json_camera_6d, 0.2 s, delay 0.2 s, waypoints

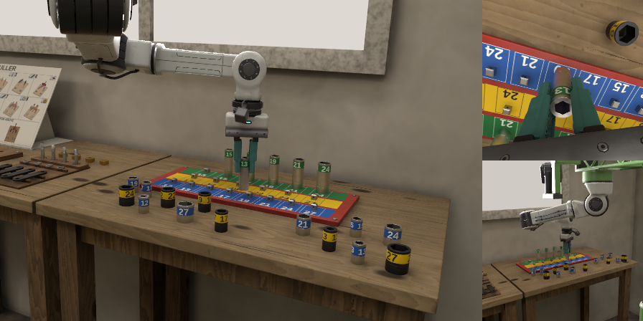R 8 14 1094, -5 97 23, -100 -4 -4, 23. Base. Camera 356, 4 -97 -24
{"arm": {"position": [0.008, 0.014, 1.094], "rotation": [0.035, 0.233, -0.972, -0.998, -0.036, -0.045], "gripper": 0.023}, "base": [0.000, 0.000, 0.000]}

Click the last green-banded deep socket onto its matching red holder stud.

{"arm": {"position": [-0.028, -0.018, 1.179], "rotation": [0.042, 0.236, -0.971, -0.998, -0.034, -0.052], "gripper": 0.000}, "base": [0.000, 0.000, -0.001]}
